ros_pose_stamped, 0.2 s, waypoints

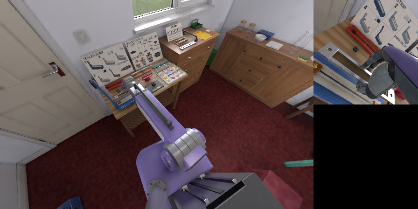R 683 127 114, 1 -1 -100, 98 22 1, 31, tips 15 25 122, 23 71 123, 6 71 123, -8 29 65, -17 31 57. Base. Camera 20 141 831, 49 -23 -84, -43 -90 0
pose: {position: {x: 0.6831, y: 0.1266, z: 0.1137}, orientation: {x: 0.626, y: 0.779, z: -0.001, w: 0.010}}
gripper: {position: 0.0312}
thumb: {thumb_x: 0.0154, thumb_y: 0.0248, thumb_z: 0.1220}
index: {index_x: 0.0233, index_y: 0.0709, index_z: 0.1231}
middle: {middle_x: 0.0063, middle_y: 0.0710, middle_z: 0.1230}
ring: {ring_x: -0.0077, ring_y: 0.0289, ring_z: 0.0646}
little: {little_x: -0.0168, little_y: 0.0308, little_z: 0.0567}
base: {forward: 0.0000, left: 0.0000, turn_left: 0.000}

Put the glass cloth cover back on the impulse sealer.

pose: {position: {x: 0.6618, y: 0.1234, z: 0.1118}, orientation: {x: 0.614, y: 0.789, z: 0.002, w: 0.001}}
gripper: {position: 0.0157}
thumb: {thumb_x: 0.0164, thumb_y: 0.0378, thumb_z: 0.1190}
index: {index_x: 0.0224, index_y: 0.0639, index_z: 0.1221}
middle: {middle_x: 0.0063, middle_y: 0.0640, middle_z: 0.1210}
ring: {ring_x: -0.0079, ring_y: 0.0292, ring_z: 0.0632}
little: {little_x: -0.0157, little_y: 0.0309, little_z: 0.0575}
base: {forward: -0.0003, left: -0.0005, turn_left: 0.000}
